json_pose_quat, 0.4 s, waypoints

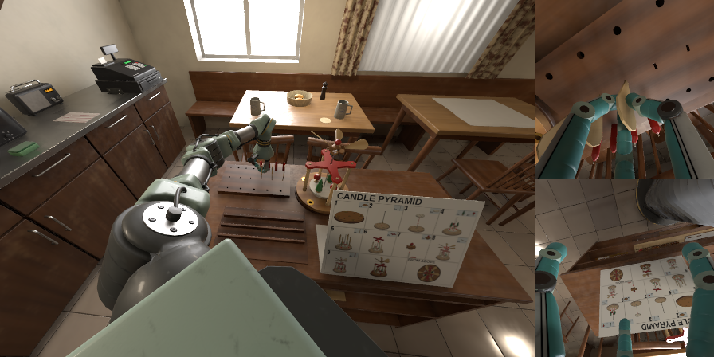R 402 -205 391, 0 0 -100, 0 100 0, 142, tips 0 -82 147, 71 41 147, -71 41 147. L 500 563 86, -4 5 -100, -68 73 6, 0, tips 0 10 147, 6 -5 146, -6 -5 146. Base. Head 48 44. Camera 81 62 668, 48 53 -70, 74 -67 0
{"right": {"position": [0.402, -0.205, 0.391], "rotation": [0.001, 0.000, -1.000, 0.000], "gripper": 0.142, "thumb": [0.000, -0.082, 0.147], "index": [0.071, 0.041, 0.147], "middle": [-0.071, 0.041, 0.147]}, "left": {"position": [0.500, 0.563, 0.086], "rotation": [0.009, 0.363, -0.931, -0.029], "gripper": 0.000, "thumb": [0.000, 0.010, 0.147], "index": [0.006, -0.005, 0.146], "middle": [-0.006, -0.005, 0.146]}, "base": [0.000, 0.000, 0.000], "head": [0.834, 0.775]}

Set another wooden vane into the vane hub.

{"right": {"position": [0.402, -0.204, 0.391], "rotation": [0.000, 0.000, -1.000, 0.000]}, "left": {"position": [0.499, 0.559, 0.126], "rotation": [0.010, 0.363, -0.931, -0.029], "thumb": [0.000, 0.000, 0.141], "index": [-0.004, 0.003, 0.139], "middle": [0.003, 0.003, 0.139]}}
